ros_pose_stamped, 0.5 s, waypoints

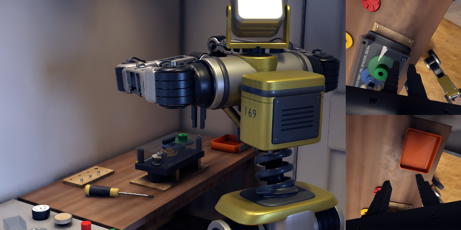R 613 -241 187, 0 0 -100, -57 -82 0, 46. L 439 -64 156, 0 0 -100, -75 -66 0, 16. Base. Camera -1038 776 600, 87 -44 -24, -45 -89 0
right_pose: {position: {x: 0.6127, y: -0.2407, z: 0.1872}, orientation: {x: -0.954, y: 0.301, z: 0.000, w: 0.000}}
right_gripper: {position: 0.0457}
left_pose: {position: {x: 0.4390, y: -0.0642, z: 0.1559}, orientation: {x: -0.911, y: 0.413, z: -0.001, w: 0.001}}
left_gripper: {position: 0.0157}
base: {forward: 0.0000, left: 0.0000, turn_left: 0.000}

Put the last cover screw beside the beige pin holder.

right_pose: {position: {x: 0.6126, y: -0.2408, z: 0.1872}, orientation: {x: -0.954, y: 0.301, z: 0.000, w: 0.000}}
left_pose: {position: {x: 0.4382, y: -0.0654, z: 0.1261}, orientation: {x: -0.911, y: 0.412, z: -0.003, w: 0.001}}
